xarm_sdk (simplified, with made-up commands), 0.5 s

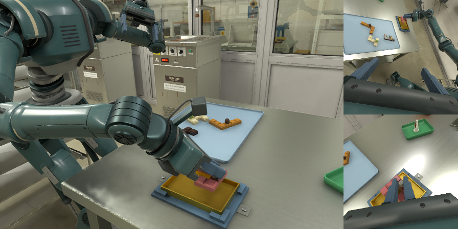R 634 -379 70, 60 44 -67, 59 -81 0, 14. L 319 74 288, 27 -68 -68, -70 -62 34, 110. Base. Camera 671 -794 366, -26 88 -39, 96 26 -5
right.set_servo_cartesian([634.0, -378.7, 69.9, 179.7, -48.2, 36.3])
right.set_gripper_position(111)
left.set_servo_cartesian([319.5, 74.1, 287.5, 153.1, -40.4, -30.4])
left.set_gripper_position(850)
base.move(0.0, 0.0, 0.0)

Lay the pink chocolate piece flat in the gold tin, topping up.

right.set_servo_cartesian([633.4, -377.6, 52.7, 179.7, -48.2, 36.8])
right.set_gripper_position(101)
left.set_servo_cartesian([319.4, 74.1, 287.5, 153.1, -40.3, -30.4])
base.move(0.0, 0.1, 0.0)
